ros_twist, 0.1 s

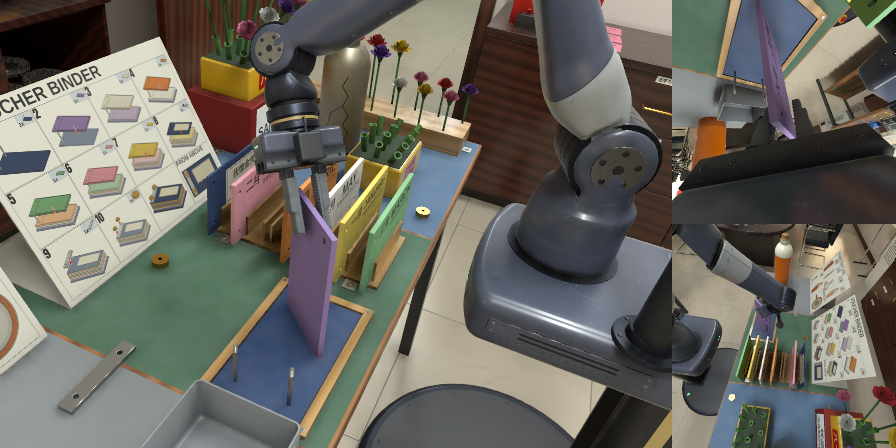R 384 223 190, -45 40 -80, -66 -75 0, 26. Base. Camera 158 784 621, 26 -77 -58, -91 -40 11

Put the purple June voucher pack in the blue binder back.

twist: {linear: {x: -0.022, y: 0.011, z: -0.008}, angular: {x: -0.79, y: -0.92, z: 0.01}}
gripper: {position: 0.026}
cmd_vel: {linear: {x: 0.000, y: 0.000}, angular: {z: 0.00}}
